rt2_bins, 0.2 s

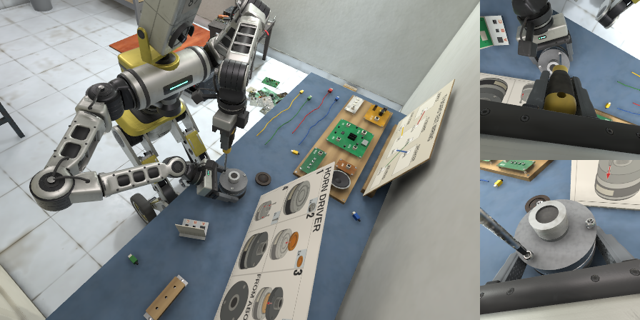R 440 -51 804, 57 66 -50, 76 -65 0, 92. L 403 -55 995, 0 0 -100, -36 93 0, 32. Base. Camera 749 -440 1538, -39 51 -77, 71 69 10

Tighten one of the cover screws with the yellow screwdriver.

0 128 128 128 128 128 128 51 128 128 127 128 128 221 214 128 128 128
